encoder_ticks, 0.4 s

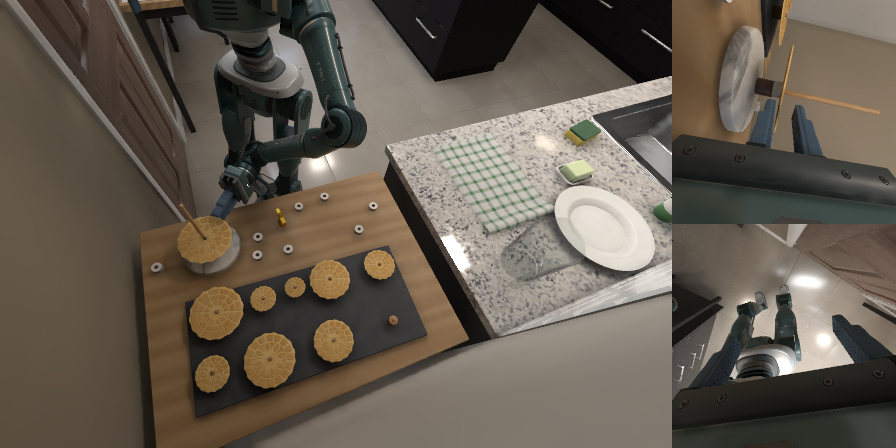R joints -15 134 55 138 -39 77 -110, 235 -169 364, 0 0 -100, 0 -100 0, 110. L joints 54 46 -113 108 -43 -86 32, 485 228 73, 99 12 -8, 8 -2 100, 21. Torso joints 492. Base. Camera 709 637 758, -45 -17 -88, -47 88 7
1877,3568,2672,3622,1604,2929,796,110,2663,2574,759,3271,1554,1066,2412,21,492,0,0,2048

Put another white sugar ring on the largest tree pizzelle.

1877,3568,2672,3622,1603,2929,796,110,2723,2603,749,3400,1650,1045,2242,43,492,0,0,2048
